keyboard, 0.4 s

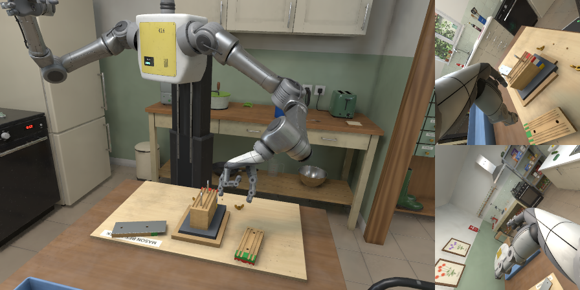R -571 -104 928, 80 3 -60, -60 18 -78, 104, tips 9 -10 133, 25 112 135, 7 113 135, -11 113 131. L 72 421 708, -11 95 -29, 95 2 -30, 47, tips 12 -7 134, 17 -94 135, 7 -47 80, -11 -44 71. Camera 1370, 1 35 94, 100 -4 0

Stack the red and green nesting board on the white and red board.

L> d47 f56 s29 i13 e3 l4
